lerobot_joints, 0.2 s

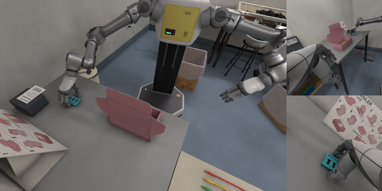R joints 23 59 -22 94 40 -62 37, 674 -523 816, 2 -1 -100, 98 -20 3, 59, tips 12 13 134, 24 88 135, 7 89 135, -11 88 131. L joints 30 83 -28 116 118 -48 -13, 549 302 962, -12 -40 -91, -69 69 -21, 54, tips 13 -16 134, 25 -86 136, 6 -86 135, -11 -86 131. Torso joints 673. Base. Camera 1141 -51 1484, -67 -9 -74, -20 98 6
{"right_j1.pos": 22.5, "right_j2.pos": 58.6, "right_j3.pos": -21.6, "right_j4.pos": 93.5, "right_j5.pos": 40.1, "right_j6.pos": -62.1, "right_j7.pos": 37.4, "right_grip.pos": 57, "right_thumb_x.pos": 12.4, "right_thumb_y.pos": 12.8, "right_thumb_z.pos": 133.9, "right_index_x.pos": 24.4, "right_index_y.pos": 88.0, "right_index_z.pos": 135.4, "right_middle_x.pos": 6.8, "right_middle_y.pos": 89.1, "right_middle_z.pos": 135.3, "right_ring_x.pos": -11.0, "right_ring_y.pos": 88.0, "right_ring_z.pos": 131.0, "left_j1.pos": 30.5, "left_j2.pos": 82.5, "left_j3.pos": -27.5, "left_j4.pos": 116.2, "left_j5.pos": 117.6, "left_j6.pos": -47.9, "left_j7.pos": -12.6, "left_grip.pos": 52, "left_thumb_x.pos": 12.9, "left_thumb_y.pos": -15.8, "left_thumb_z.pos": 134.0, "left_index_x.pos": 24.6, "left_index_y.pos": -85.8, "left_index_z.pos": 135.6, "left_middle_x.pos": 6.4, "left_middle_y.pos": -85.6, "left_middle_z.pos": 135.2, "left_ring_x.pos": -11.4, "left_ring_y.pos": -86.0, "left_ring_z.pos": 131.5, "t1.pos": 672.7, "forward.pos": 0.0, "left.pos": 0.0, "turn_left.pos": 0.0}

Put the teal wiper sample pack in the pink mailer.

{"right_j1.pos": 22.4, "right_j2.pos": 58.5, "right_j3.pos": -21.7, "right_j4.pos": 93.5, "right_j5.pos": 39.9, "right_j6.pos": -61.8, "right_j7.pos": 37.4, "right_grip.pos": 41, "right_thumb_x.pos": 14.4, "right_thumb_y.pos": 22.8, "right_thumb_z.pos": 133.9, "right_index_x.pos": 24.4, "right_index_y.pos": 78.0, "right_index_z.pos": 135.4, "right_middle_x.pos": 6.8, "right_middle_y.pos": 78.1, "right_middle_z.pos": 135.3, "right_ring_x.pos": -11.0, "right_ring_y.pos": 78.0, "right_ring_z.pos": 131.0, "left_j1.pos": 30.6, "left_j2.pos": 82.5, "left_j3.pos": -27.6, "left_j4.pos": 116.1, "left_j5.pos": 117.5, "left_j6.pos": -47.9, "left_j7.pos": -12.6, "left_grip.pos": 52, "left_thumb_x.pos": 13.3, "left_thumb_y.pos": -15.7, "left_thumb_z.pos": 134.1, "left_index_x.pos": 24.6, "left_index_y.pos": -85.6, "left_index_z.pos": 135.6, "left_middle_x.pos": 6.4, "left_middle_y.pos": -85.6, "left_middle_z.pos": 135.2, "left_ring_x.pos": -11.4, "left_ring_y.pos": -86.7, "left_ring_z.pos": 131.4, "t1.pos": 672.5, "forward.pos": 0.2, "left.pos": 0.0, "turn_left.pos": 0.0}
